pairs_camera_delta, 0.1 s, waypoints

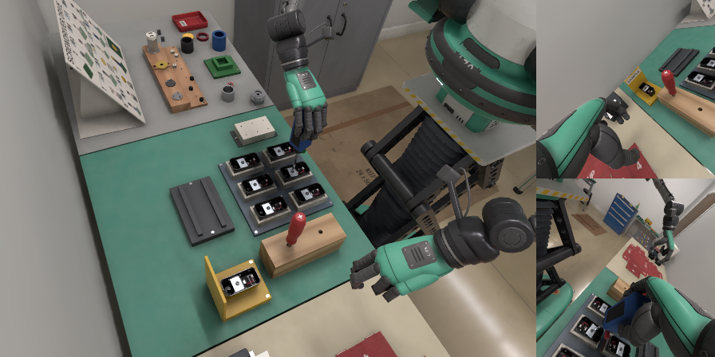R 91 -121 838, -6 67 74, 49 67 -56, 36, tips 7 20 123, 22 69 125, 4 73 126, -13 72 122, -27 67 109. L 189 168 625, -12 57 82, 97 -10 20, 54, tips 15 -12 124, 23 -81 125, 6 -81 126, -10 -40 66, -21 -40 59. Base. Camera 1584, 11 -59 -80

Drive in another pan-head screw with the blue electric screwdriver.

R: position x=+1 y=+0 z=+0 rotation rx=+0.1 ry=+0.4 rz=+0.2 grip=-15 thumb thumb_x=+12 thumb_y=+42 thumb_z=-16 index index_x=-2 index_y=-21 index_z=-7 middle middle_x=-1 middle_y=-15 middle_z=-4 ring ring_x=+1 ring_y=-9 ring_z=-2 little little_x=+0 little_y=+0 little_z=+0 | L: position x=+0 y=+0 z=+0 grip=+1 thumb thumb_x=+0 thumb_y=+1 thumb_z=+0 index index_x=+0 index_y=+0 index_z=+0 little little_x=+0 little_y=+0 little_z=+0 | base forward=+0 left=+0 turn_left=+0.0
